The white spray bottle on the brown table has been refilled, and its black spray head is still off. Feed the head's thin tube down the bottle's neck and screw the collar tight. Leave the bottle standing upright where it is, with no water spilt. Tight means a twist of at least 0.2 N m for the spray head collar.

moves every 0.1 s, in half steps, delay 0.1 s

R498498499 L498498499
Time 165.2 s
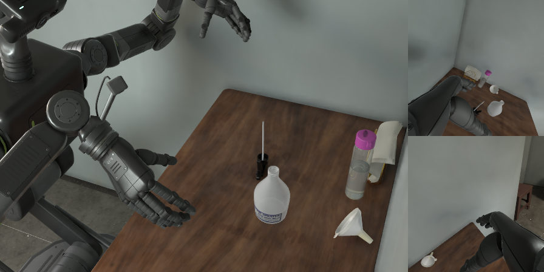C539 R479654406571565528526513404096t515488623i521606624m504606625r487607622l472604602e386654369 L505654542504558419402489487096t515512623i521394624m504394625r487393622l472396602e452688615

Lm500502500
Li498500500m500519499r500511501l500502501
Li496500500m500544485r500542494l502524507
Li495500500m502555462r502564467l506554496
Lm502542456r503552448l507561468
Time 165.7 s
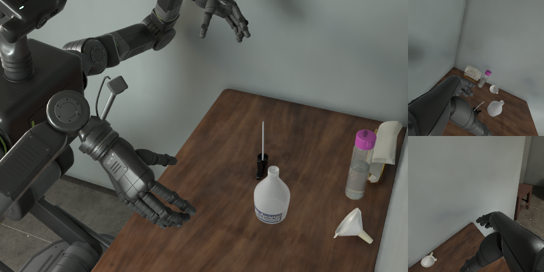C539 R480654406571565528526513404096t515488623i521606624m504606625r487607622l472604602e386654369 L505654542504558419402488487086t515512623i518395624m504427618r487422620l473410608e452688615

Li498500500m502518468r502524456l504538454
Ll502512463
Lm500501494r500500495l500500483
Li500501500m500500496r500499495l501500494
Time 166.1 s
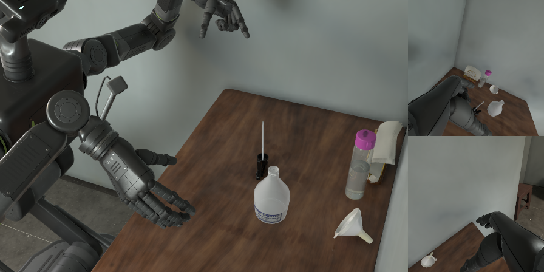C539 R479654406571565528526513404096t515488623i521606624m504606625r487607622l472604602e386654369 L505654542504558419402488487072t515512623i516395624m506456578r490460571l478461563e452688615

L501504498499500498500t500494501i500506501
L507518496497502497500t500489501i500511501
L516540491494506495500t500488501i500515501r500500499
L528564488491508492500t500487500i500514500
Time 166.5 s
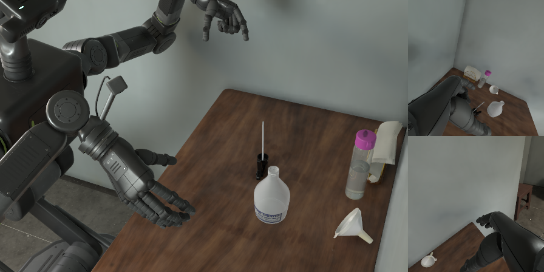C539 R479654406571565528526513404096t515488623i521606624m504606625r487607622l472604602e386654369 L506657541504557418401490488059t515504624i516404625m506456575r490460566l479461559e452691614

L537588483486510489500t500487500i500513500
L544604481484510488500t500487500i500505500
L546616480486510488500t500494500i500506500
L546620480486510488500t500495500
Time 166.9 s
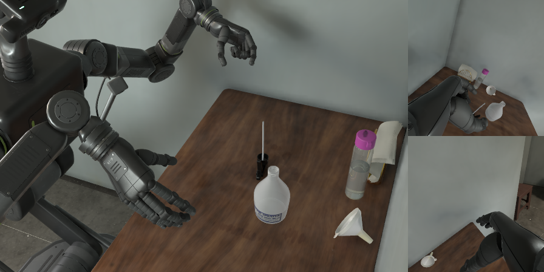C539 R480654406571565528526513404096t515488623i521606624m504606625r487607622l472604602e386654369 L514675538502549413400496496038t515489624i516417625m506456575r490460566l479461559e450712605

L544622481486510489500t500501500i500501500
L540622482486510489500t500489499i500511499m500500498r500500499l500500499
L538620480488508489500t500499500i499501500m500500499r500500499l500500501
L533616478491508490500t500491499i500509499l500499500
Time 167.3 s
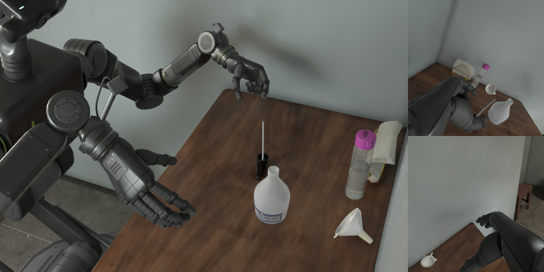C539 R479654406571565528526513404096t515488623i521606624m504606625r487607622l472604602e386654369 L523701534498540408400504504028t515483624i516425625m506456574r490460566l479461559e441731593

L527606473491506492500t500503500i500495500m500500501r500500501l500500501
L519596467494504493500
L510576464496502495500
L501558462
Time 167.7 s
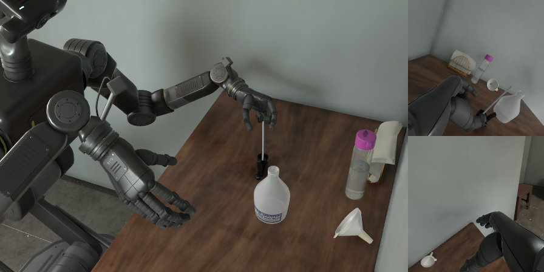C539 R480654406571565528526513404096t515488623i521606624m504606625r487607622l472604602e386654369 L529722527496535406401509508030t515484624i515422625m506456574r490460566l478461560e436740583

L497540470
L496526478500500500500
L497512490
hold
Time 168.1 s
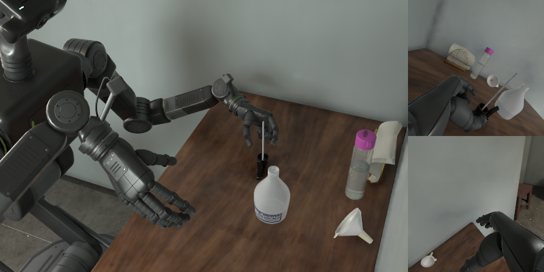C539 R479654405571565528526513404096t515488623i521606624m504606625r487607622l472604602e386654369 L529730522496534406401510508032t515485624i515421625m506456574r490460567l478461560e434743577

hold
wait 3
L498494501
hold
hold
